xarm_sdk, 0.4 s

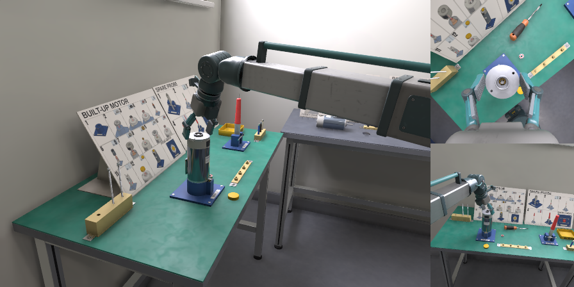R 808 -310 205, 34 -27 -90, -61 -79 1, 68. Base. Camera 452 498 500, 33 -88 -35, -93 -35 2
arm.set_servo_cartesian([807.9, -309.9, 205.1, 179.5, -25.7, -37.6])
arm.set_gripper_position(600)
base.move(0.0, 0.0, 0.0)

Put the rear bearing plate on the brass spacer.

arm.set_servo_cartesian([807.9, -309.9, 203.1, 180.0, -25.4, -37.8])
arm.set_gripper_position(752)
